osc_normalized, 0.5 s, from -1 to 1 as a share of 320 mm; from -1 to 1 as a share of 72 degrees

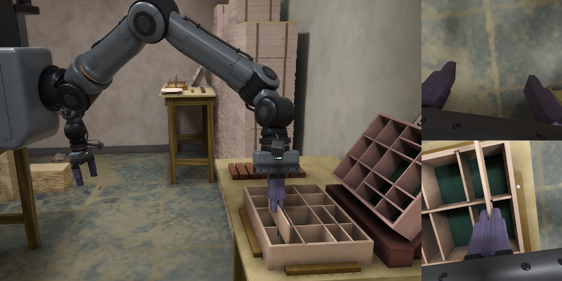R -118 -817 940, -24 -8 -97, -31 95 0, 3. L 390 -5 747, 1 -14 -99, -100 -1 -1, 94. Base. Camera -871 -855 1291, 94 23 -26, 24 -97 -1

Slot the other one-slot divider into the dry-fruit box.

[-0.001, 0.000, -0.040, 0.000, 0.000, 0.000, 1.00, 0.000, 0.000, 0.000, 0.000, 0.000, 0.000, -1.00, 0.000, 0.000, 0.000]
